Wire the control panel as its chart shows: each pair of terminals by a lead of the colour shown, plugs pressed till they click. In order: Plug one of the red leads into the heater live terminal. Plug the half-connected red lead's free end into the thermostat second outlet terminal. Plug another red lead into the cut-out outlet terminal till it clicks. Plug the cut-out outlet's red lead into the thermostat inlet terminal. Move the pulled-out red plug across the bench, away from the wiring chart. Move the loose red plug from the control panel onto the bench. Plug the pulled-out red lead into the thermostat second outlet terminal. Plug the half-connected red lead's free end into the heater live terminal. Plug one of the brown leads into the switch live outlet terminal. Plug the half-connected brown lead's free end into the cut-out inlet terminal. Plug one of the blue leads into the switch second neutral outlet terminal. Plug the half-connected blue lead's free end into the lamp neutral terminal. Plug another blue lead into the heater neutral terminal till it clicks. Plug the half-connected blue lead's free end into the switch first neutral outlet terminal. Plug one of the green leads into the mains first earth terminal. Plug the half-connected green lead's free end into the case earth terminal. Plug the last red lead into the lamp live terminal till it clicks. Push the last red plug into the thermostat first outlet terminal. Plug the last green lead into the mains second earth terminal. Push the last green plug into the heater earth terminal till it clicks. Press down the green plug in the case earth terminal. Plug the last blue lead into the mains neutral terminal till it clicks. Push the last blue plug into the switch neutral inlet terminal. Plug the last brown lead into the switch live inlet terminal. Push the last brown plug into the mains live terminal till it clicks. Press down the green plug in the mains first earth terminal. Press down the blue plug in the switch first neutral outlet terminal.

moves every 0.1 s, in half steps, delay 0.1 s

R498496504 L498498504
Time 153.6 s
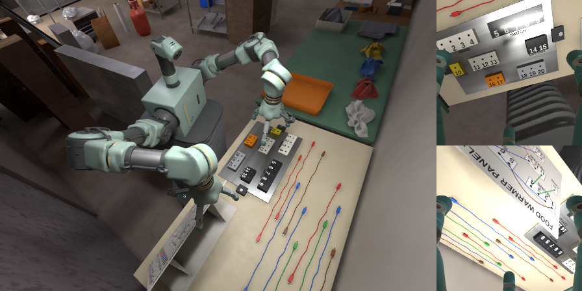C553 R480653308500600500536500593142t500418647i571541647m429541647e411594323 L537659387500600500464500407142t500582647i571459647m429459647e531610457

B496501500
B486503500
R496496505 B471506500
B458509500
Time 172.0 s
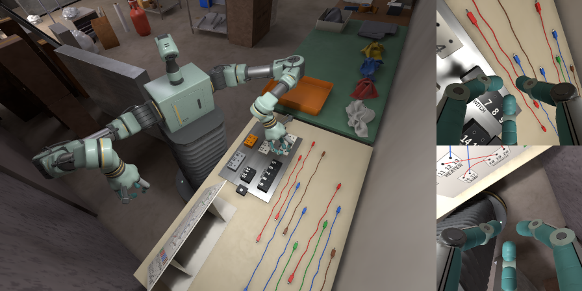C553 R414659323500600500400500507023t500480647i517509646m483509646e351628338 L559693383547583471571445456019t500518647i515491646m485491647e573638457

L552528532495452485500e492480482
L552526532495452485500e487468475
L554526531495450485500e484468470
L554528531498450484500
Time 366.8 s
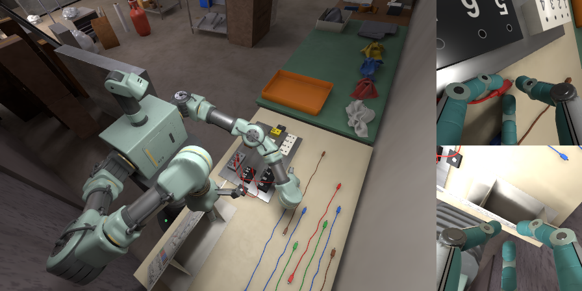C553 R479647302499600500444500417023t500480647i517510646m483509646e421607268 L568731368526565572522424561022t500518647i518486648m485491647e521660379

L488474458502502498500i499491500
L491480474i497509498
Li496513498
Li497513498
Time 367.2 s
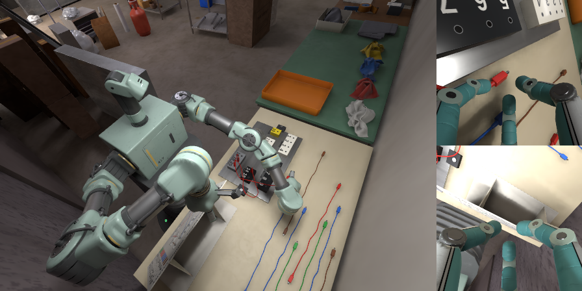C553 R479647302500600500444500417023t500480647i517510646m483509646e421607268 L567728361527564572522423560025t500518647i517480648m485491647e518660374

Li499508499
hold
hold
L494496502492510502500
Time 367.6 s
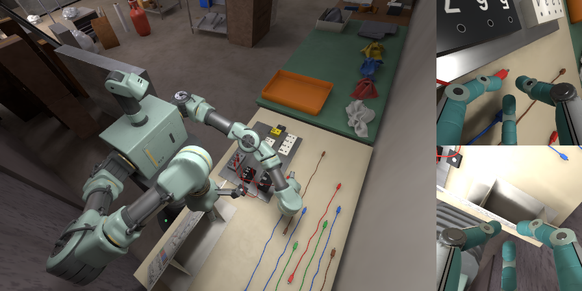C553 R479647302500600500444500417023t500480647i517510646m483509646e421607268 L567727361527564572522423560020t500518647i516490647m485491647e518660374

L490494500484520507500
L486490499476528511500
L484490497474530511500e545464572
L488490498480522509500e530476557
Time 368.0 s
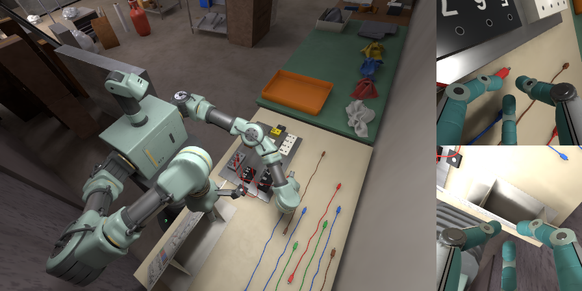C553 R479647302500600500444500417023t500480647i517510646m483509646e421607268 L566727360532570564531428563019t500518647i516491647m485491647e524653383

L492494498
hold
hold
hold
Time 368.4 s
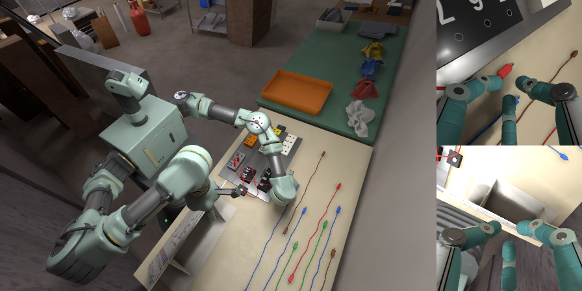C553 R479647302500600500444500417023t500480647i517510646m483509646e421607268 L565727360534575557538434565019t500518647i516491647m485491647e526651387

hold
L503506516i499501500
L507514528
L511528538500500502500
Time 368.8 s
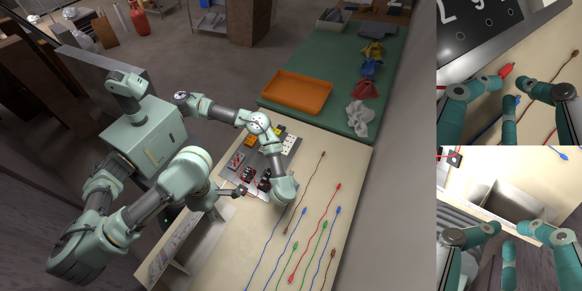C553 R479647302500600500444500417023t500480647i517510646m483509646e421607268 L565727360534575557538434565019t500518647i515491647m485491647e526651387

L512536540
L507538532
L503532520
L500520508
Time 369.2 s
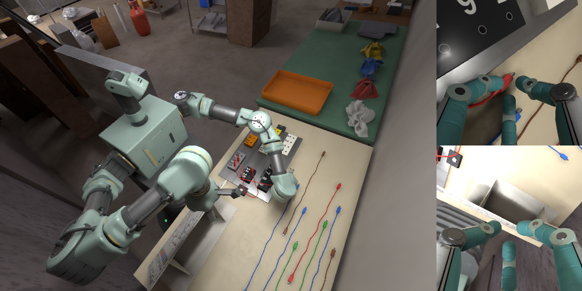C553 R479647302500600500444500417023t500480647i517510646m483509646e421607268 L567732365533575557538434565019t500518647i515492647m485491647e528654391

hold
L500510506i501494501
Li502493502
Li503492502
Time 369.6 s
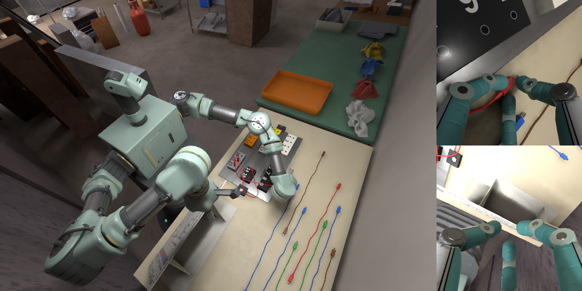C553 R478647302500600500444500417023t500480647i517510646m483509646e421607268 L566734365533575557539434565016t500518647i513498645m485491647e528656391

Li504491503
L500500506i504490503
L498488502i504489503
L496474492i504488503
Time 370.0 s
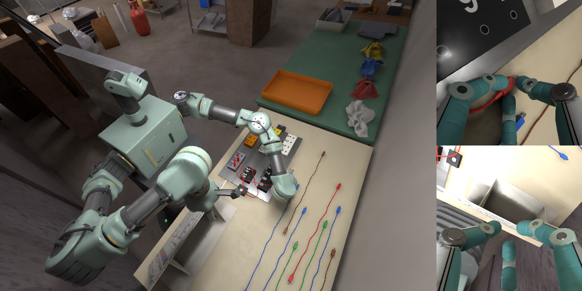C553 R479647302500600500444500417023t500480647i517510646m483509646e421607268 L567734366533576557539435565017t500518647i514497645m485491647e528655392

L489464478i503488503
L485460467500500496500i502491502
L485462467i499501500
L487472474i498506499
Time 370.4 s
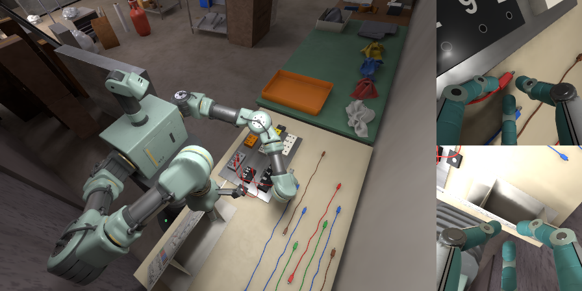C553 R479647302499600500444500417023t500480647i517510646m483509646e421607268 L566730363533575557538434565022t500518647i517485648m485491647e527653390

hold
Li499504499
hold
hold
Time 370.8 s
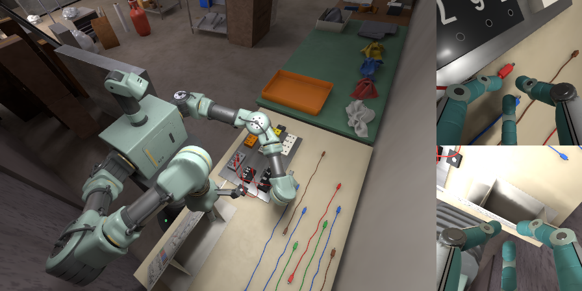C553 R479647302500600500444500417023t500480647i517510646m483509646e421607268 L564727360534575557538434565019t500518647i515491647m485491647e526651387

hold
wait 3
L500498500
hold
hold
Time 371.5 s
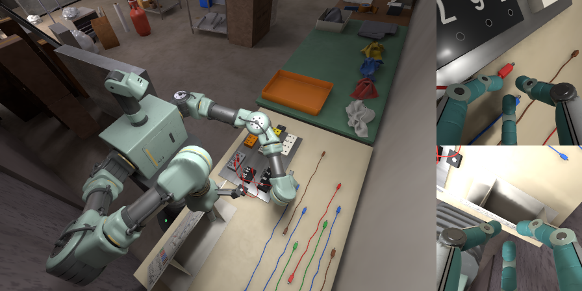C553 R479647302500600500444500417023t500480647i517510646m483509646e421607268 L565727360534575557538434565019t500518647i515491647m485491647e526651387

hold
hold
L501506514500502500500
L503514528498504500500
L508528540498506502500
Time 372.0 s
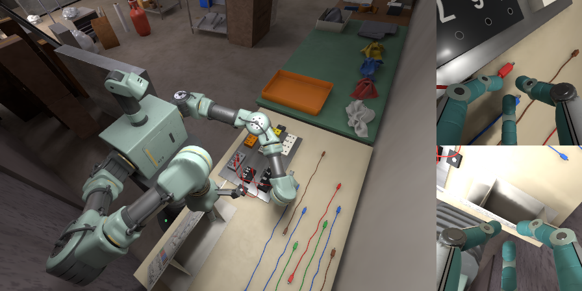C553 R479647302500600500444500417023t500480647i517510646m483509646e421607268 L565727360534575557538434565019t500518647i515491647m485491647e526651387

L508534544498506502500
L505536534
L503532520
L500520508
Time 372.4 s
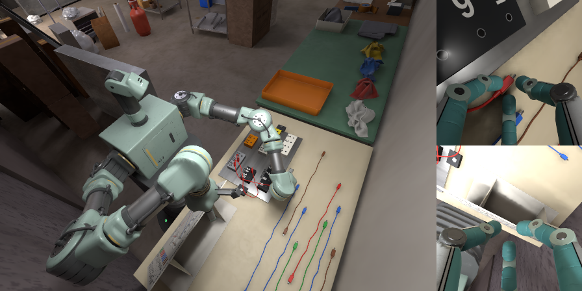C553 R479647302500600500444500417023t500480647i517510646m483509646e421607268 L566733366535576555540435564017t500518647i514494646m485491647e529654393

hold
L500510506
Li503493502
hold
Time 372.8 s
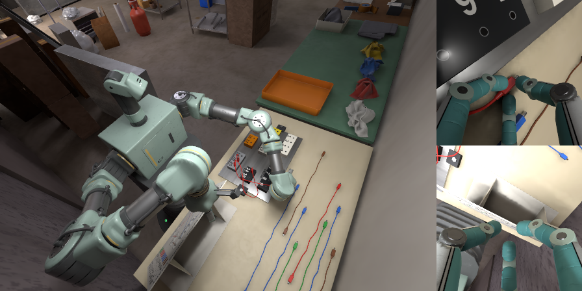C553 R479647302500600500444500417023t500480647i517510646m483509646e421607268 L566734365535576555541435564016t500518647i513497645m485491647e529655393

Li504491503
Li504490503
L500500506i504489504
L498488502i505488504
L496474492502498498500i505487504
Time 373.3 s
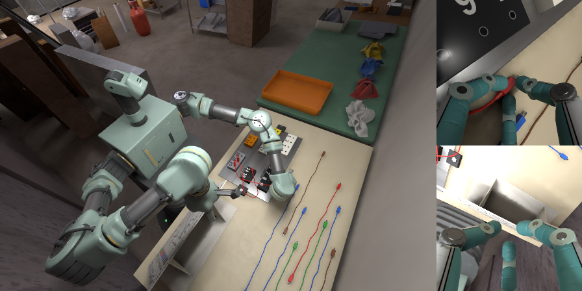C553 R479647302500600500444500417023t500480647i517510646m483509646e421607268 L566733366534576555541435564017t500518647i514496646m485491647e529654393

L491464476502496498500i504488503
L487460466
L487464464500496496500i500501499
L489472474i498506498
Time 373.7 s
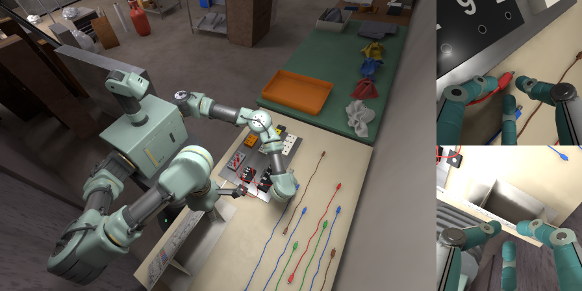C553 R479647302499600500444500417023t500480647i517510646m483509646e421607268 L565729362534575556539434564023t500518647i517484649m485491647e527652389

L493484486i498507498
L498492496500498500500i498505499
hold
hold
